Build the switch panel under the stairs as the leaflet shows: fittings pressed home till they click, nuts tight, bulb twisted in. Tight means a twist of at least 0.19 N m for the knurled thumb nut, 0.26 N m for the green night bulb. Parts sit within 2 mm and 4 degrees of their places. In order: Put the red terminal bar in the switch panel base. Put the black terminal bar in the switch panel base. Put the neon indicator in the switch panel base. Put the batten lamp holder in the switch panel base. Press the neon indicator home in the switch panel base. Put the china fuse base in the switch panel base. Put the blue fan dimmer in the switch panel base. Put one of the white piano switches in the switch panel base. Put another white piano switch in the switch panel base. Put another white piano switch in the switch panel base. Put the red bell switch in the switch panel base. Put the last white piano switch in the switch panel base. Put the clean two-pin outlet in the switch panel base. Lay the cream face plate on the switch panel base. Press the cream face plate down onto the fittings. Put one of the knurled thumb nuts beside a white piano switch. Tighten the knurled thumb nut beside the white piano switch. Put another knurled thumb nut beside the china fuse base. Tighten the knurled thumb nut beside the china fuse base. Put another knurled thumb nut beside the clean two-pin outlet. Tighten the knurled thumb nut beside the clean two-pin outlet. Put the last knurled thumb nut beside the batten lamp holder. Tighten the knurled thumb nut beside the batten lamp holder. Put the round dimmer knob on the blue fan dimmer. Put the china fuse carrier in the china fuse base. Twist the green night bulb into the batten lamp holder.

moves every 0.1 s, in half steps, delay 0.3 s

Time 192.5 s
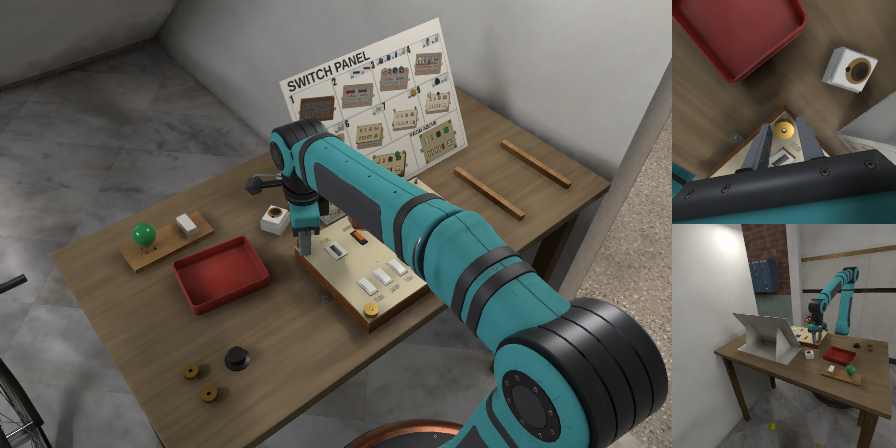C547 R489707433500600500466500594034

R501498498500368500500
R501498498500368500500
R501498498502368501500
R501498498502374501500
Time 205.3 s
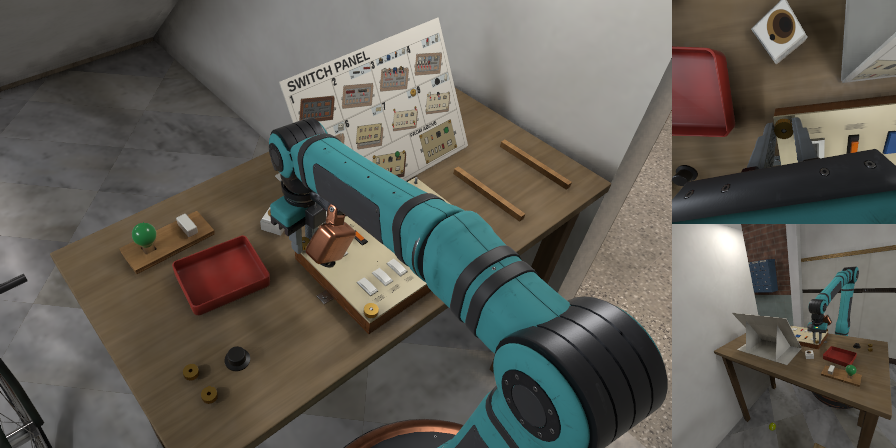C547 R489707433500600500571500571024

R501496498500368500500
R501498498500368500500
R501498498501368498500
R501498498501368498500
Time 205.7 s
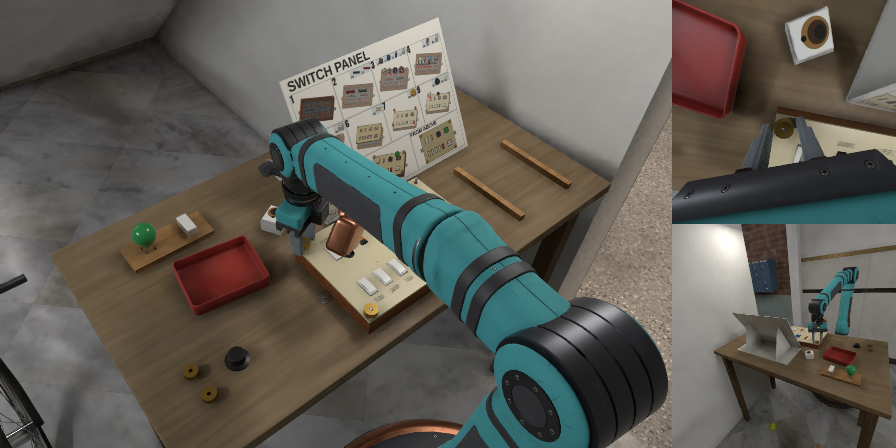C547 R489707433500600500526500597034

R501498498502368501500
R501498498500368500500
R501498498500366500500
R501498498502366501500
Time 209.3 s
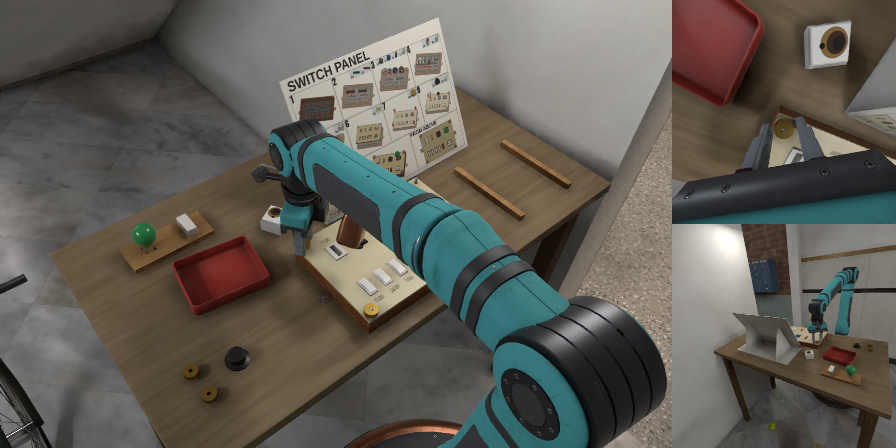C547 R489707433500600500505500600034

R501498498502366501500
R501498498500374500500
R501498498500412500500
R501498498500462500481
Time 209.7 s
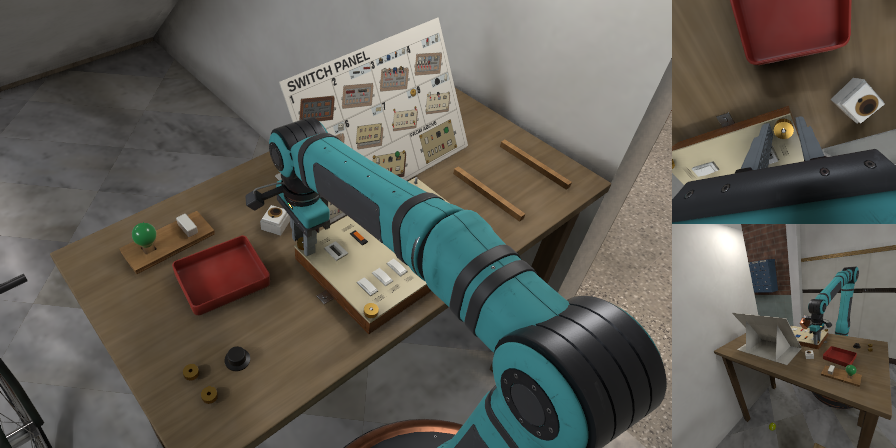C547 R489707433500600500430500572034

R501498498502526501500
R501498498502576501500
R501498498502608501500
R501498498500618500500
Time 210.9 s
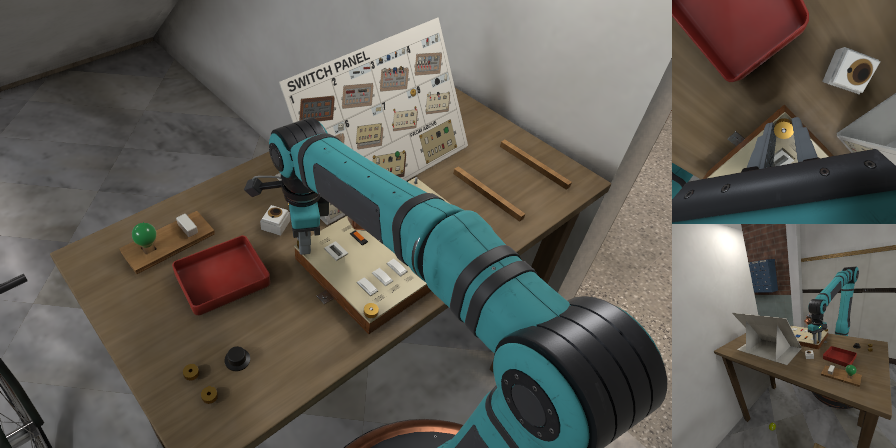C547 R489707433500600500492500600024

R501498498500526500500
R501498498500514500500
hold
hold
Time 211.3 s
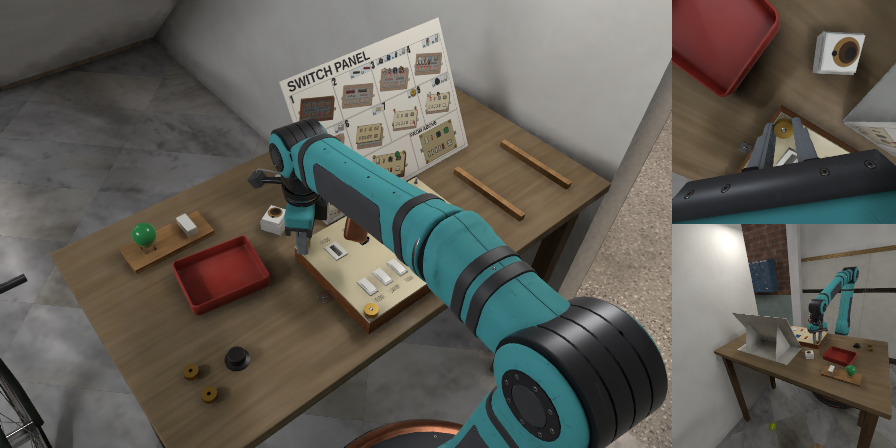C547 R489707433500600500515500599024

hold
R501496498500540500500
R501496498500578500500
R500496500500592500500
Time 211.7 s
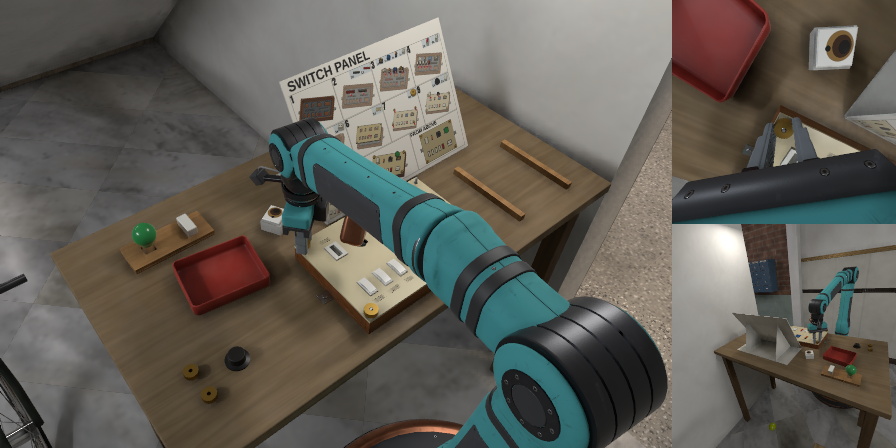C547 R489707433500600500519500598024

R500496500500582500500
R500498500500560503500
R501498498502540501500
R501498498500522500500
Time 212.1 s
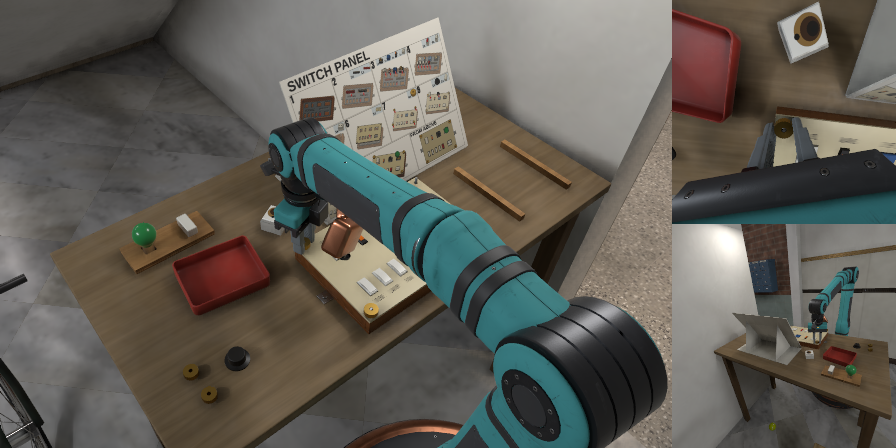C547 R489707433501600500561500579024

R501498498500510500500
hold
hold
R501498498500502500515
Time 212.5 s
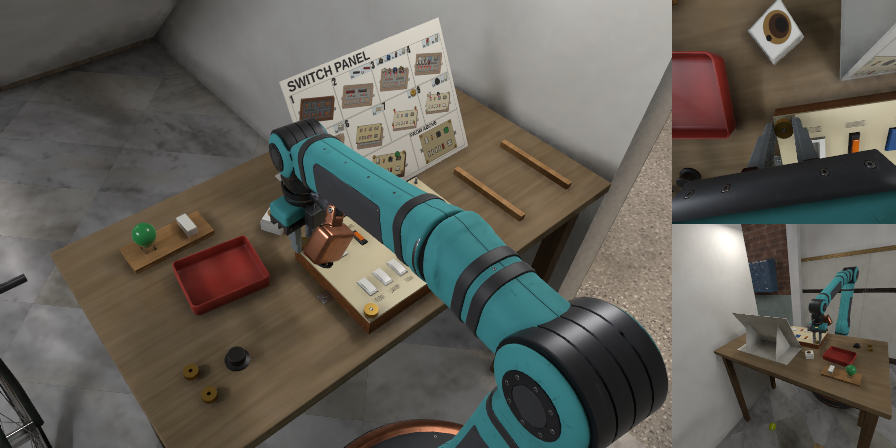C547 R489707433500600500574500567024

R501498498500500500510
hold
hold
R501498498500494500500
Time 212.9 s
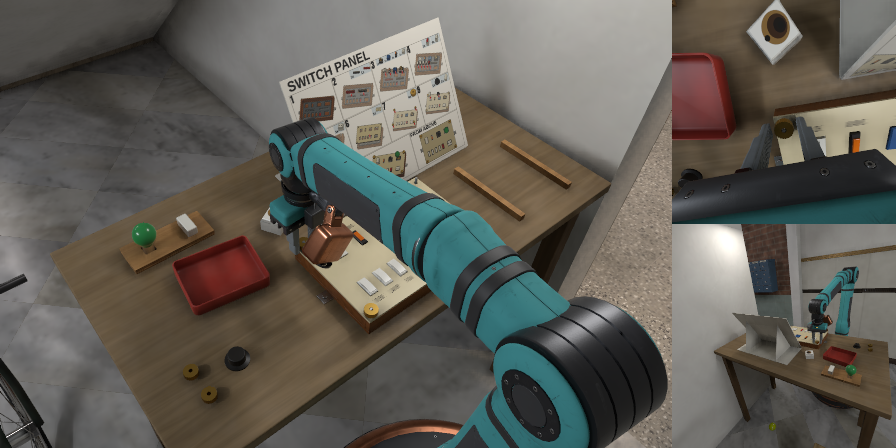C547 R489707433500600500575500567036

R501498498500454500500
R501498498500410500500
R501498498500376500500
R501498498500370500500
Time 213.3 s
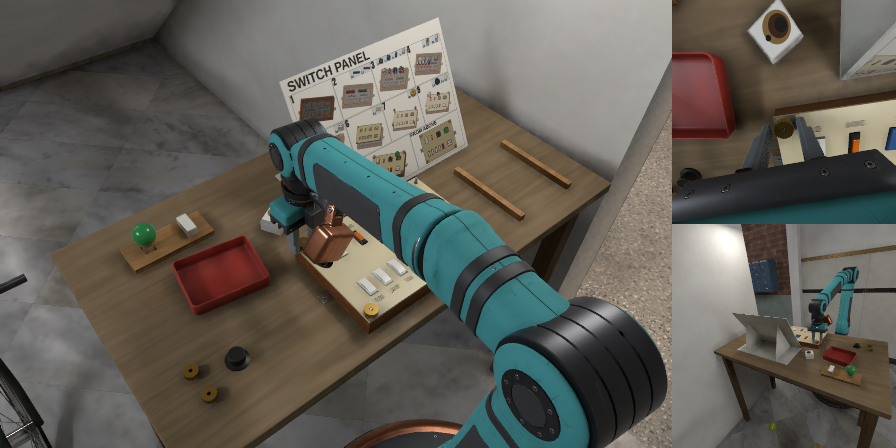C547 R489707433500600500573500569034

R501498498500402500500
R501498498500446500481
hold
hold
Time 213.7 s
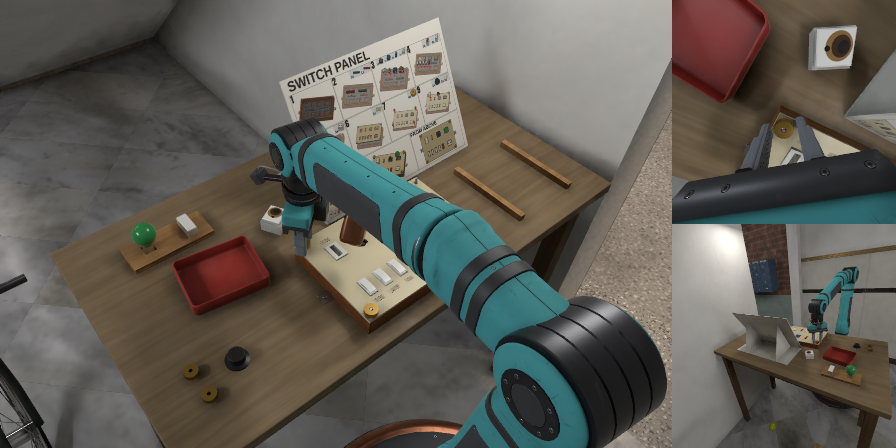C547 R489707433500600499504501600034

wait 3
R501498498502512501500
R501498498502522501500
R501498498500532500500
R501498498500532500500
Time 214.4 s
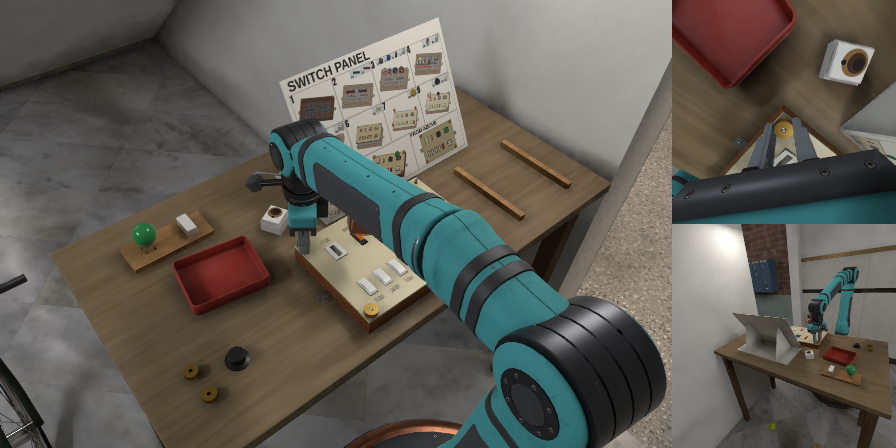C547 R489707433500600499496501600024

R501498498500526500500
R501498498500518500500
R501498498500514500500
R501498498500512500500
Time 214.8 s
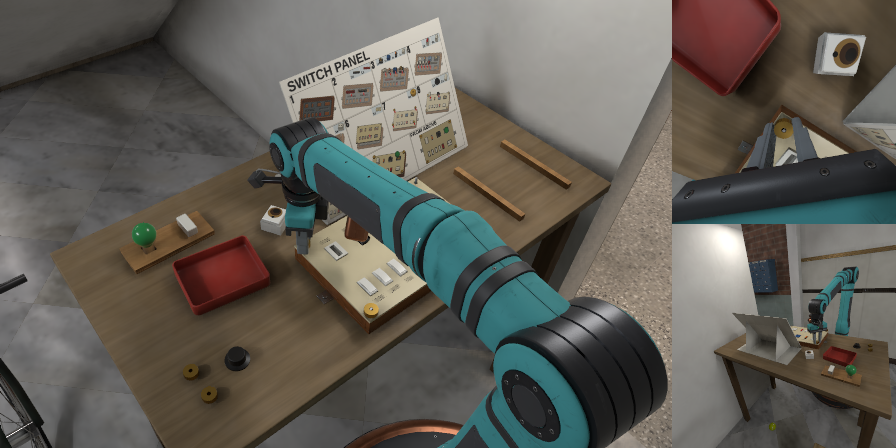C547 R489707433500600500511500599024

R501498498500512500500
R501498498500512500500
R501498498500518500500
R500498500500526500500
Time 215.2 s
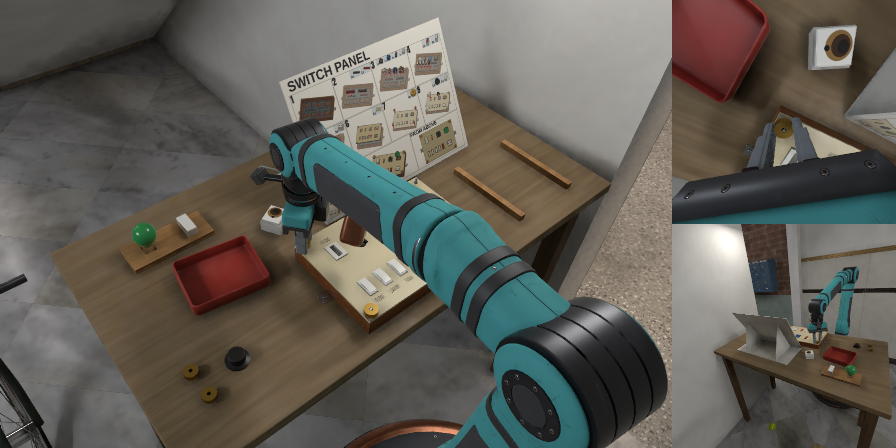C547 R489707433500600500521500598024

R500498500500532500500
R500498500500534500500
R501498498500534500500
R501498498500532500500
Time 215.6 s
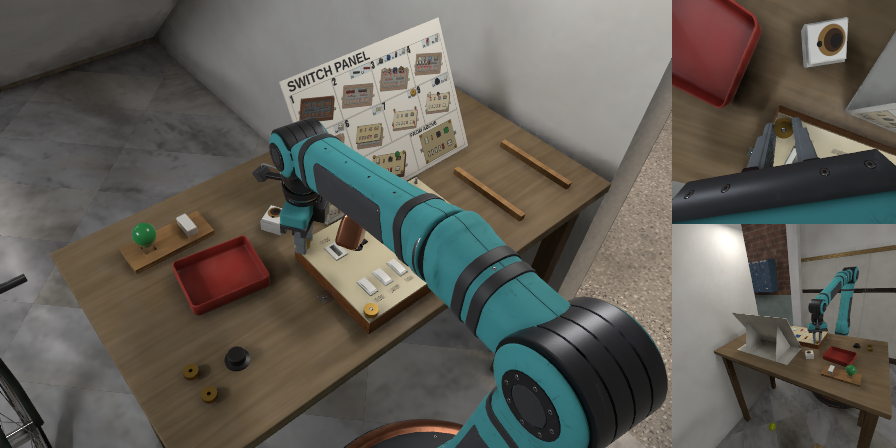C547 R489707433500600500533500594024

R501498498500526500500
R501498498500518500500
R501498498502514501500
R501498498502512501500
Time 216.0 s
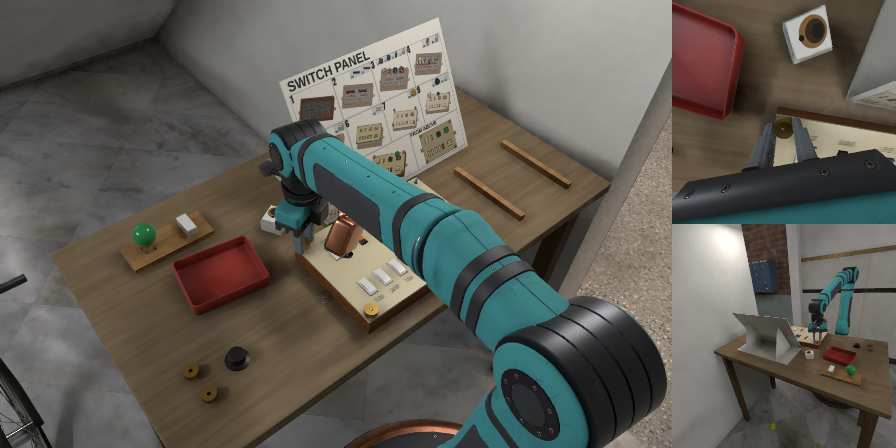C547 R489707433500600500551500586024

R501498498500512500500
R501498498500512500500
R501498498500518500500
R501498498500524500500
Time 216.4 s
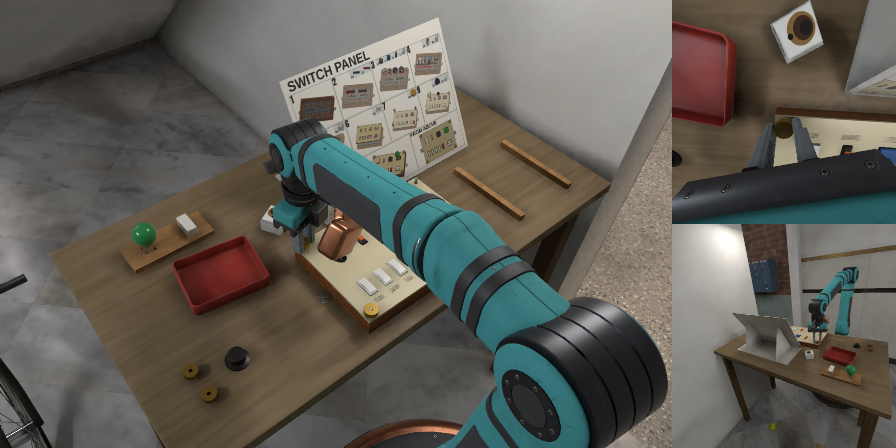C547 R489707433500600500558500581024

R501498498500520500500
hold
hold
hold
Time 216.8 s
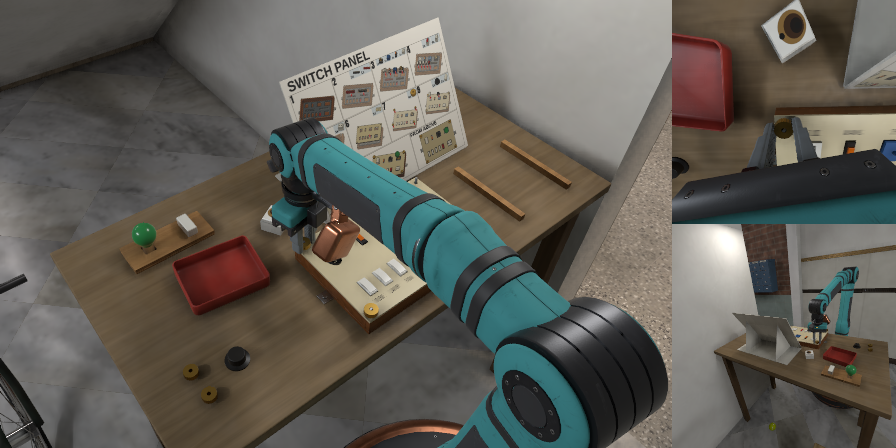C547 R489707433500600500567500575024

R501498498500502500515
R501498498500502500511
hold
hold
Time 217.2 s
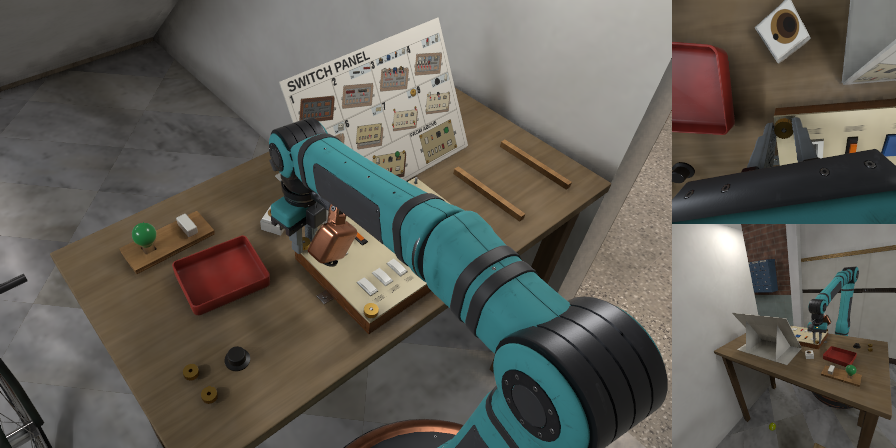C547 R489707433500600500568500573025

R500492497500498500500
R496470492500492500500
R486446479500480500505
R464442446500452500500
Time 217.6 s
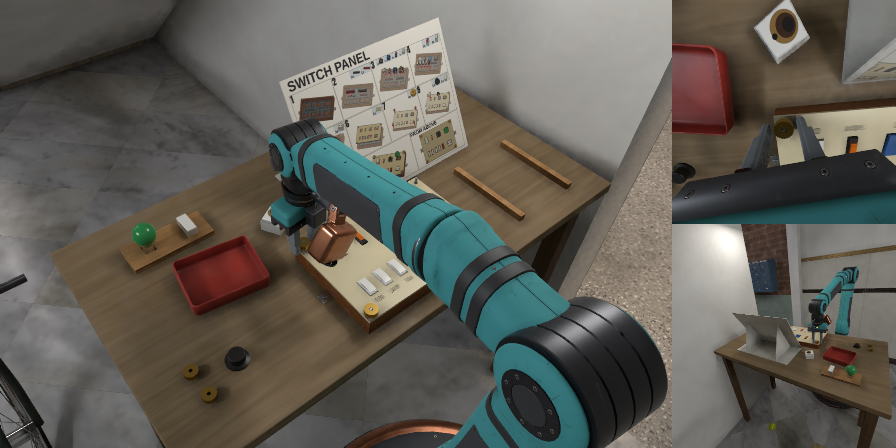C547 R489707433500600500569500573035

R442454413500424500500
R428472394502402501500
R427486393500390500500
R430494398499386502500
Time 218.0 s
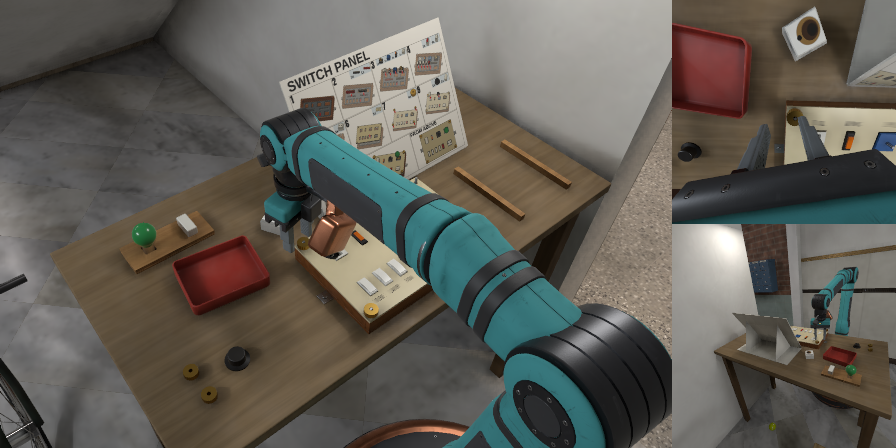C547 R483699425501600500549500587040

R432498402499386502500
R435500405499386502500
R437502406499386502500
R437504406499384502500
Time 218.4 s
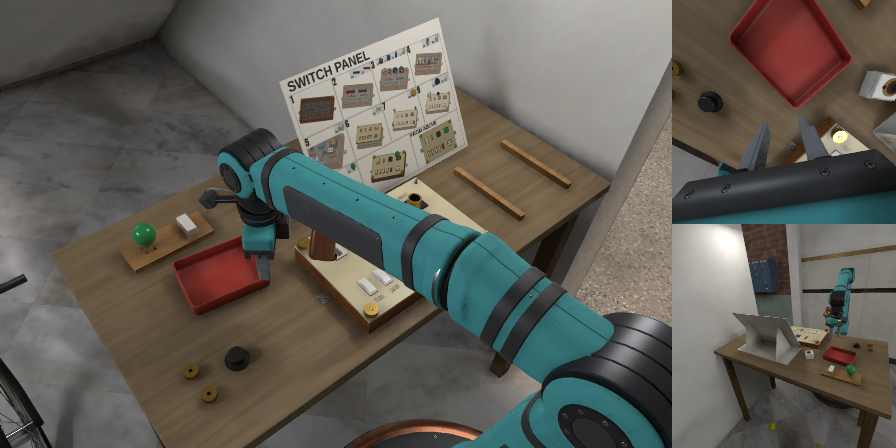C547 R471697407500600500484500599040

R434508403499384502500
R430516398499386502500
R429526397500390500500
R434540403499404502500
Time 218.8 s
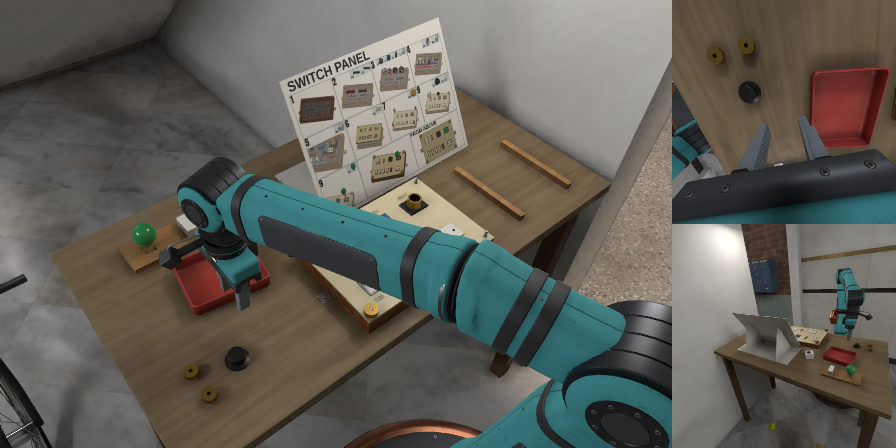C547 R459698391500600501424500565040

R445554418499422502500
R464560446499448502500
R481556469499472502500
R493538487
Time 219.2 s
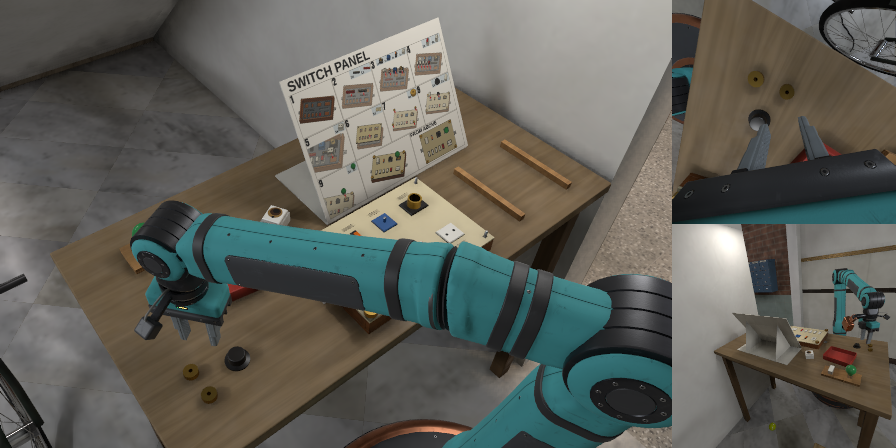C547 R447704374500600501401500510040

hold
R501504498
R503500500
hold
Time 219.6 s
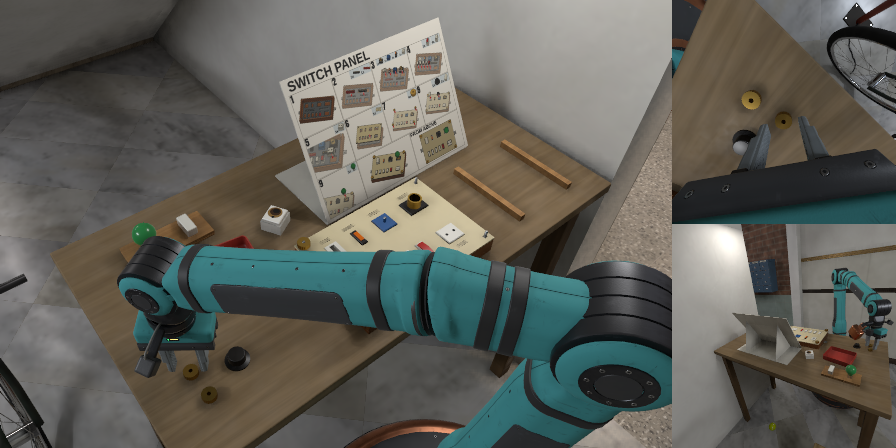C547 R445711370500600500400500498040

R503502500
R501516498
R501532498
R501528498
